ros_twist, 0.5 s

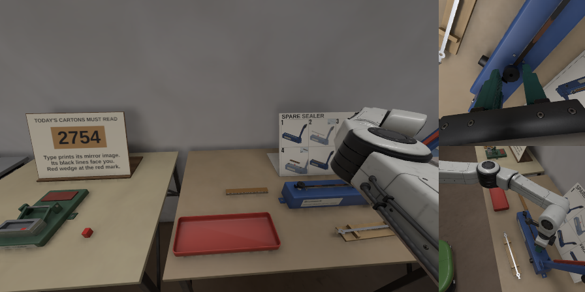R 831 -411 106, 0 0 -100, 77 64 0, 35. Base. Camera 530 180 509, 83 -14 -54, -17 -99 0

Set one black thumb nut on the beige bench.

twist: {linear: {x: -0.001, y: 0.001, z: -0.002}, angular: {x: 0.00, y: 0.00, z: -2.15}}
gripper: {position: 0.035}
cmd_vel: {linear: {x: 0.000, y: 0.000}, angular: {z: 0.000}}
